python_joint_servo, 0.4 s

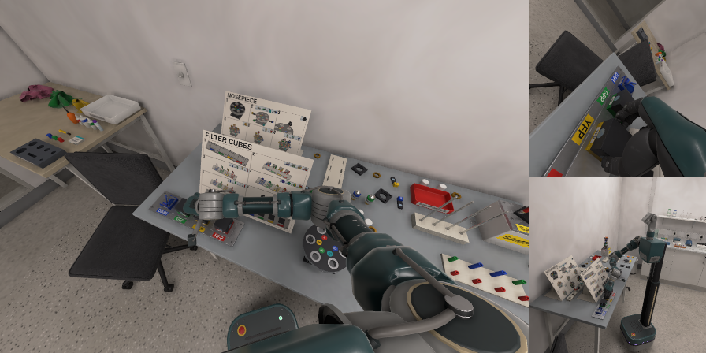R joints 50 17 -82 96 23 -58 26, 498 135 51, 22 -10 -97, 57 82 5, 46, tips 15 15 125, 23 75 125, 6 75 125, -10 43 56, -22 42 50. Torso joints 826. Base. Head -14 51. Camera 127 -21 682, 61 -15 -78, -24 -97 0
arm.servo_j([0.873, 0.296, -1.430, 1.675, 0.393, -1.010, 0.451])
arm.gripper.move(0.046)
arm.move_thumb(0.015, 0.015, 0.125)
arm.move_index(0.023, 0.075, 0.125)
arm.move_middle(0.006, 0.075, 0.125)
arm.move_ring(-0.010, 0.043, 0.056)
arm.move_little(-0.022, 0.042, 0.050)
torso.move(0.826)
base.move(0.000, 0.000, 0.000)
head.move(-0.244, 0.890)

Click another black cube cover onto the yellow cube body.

arm.servo_j([0.887, 0.287, -1.424, 1.645, 0.449, -1.005, 0.425])
arm.gripper.move(0.031)
arm.move_thumb(0.018, 0.053, 0.114)
arm.move_index(0.021, 0.056, 0.120)
arm.move_middle(0.005, 0.056, 0.119)
arm.move_ring(-0.011, 0.043, 0.056)
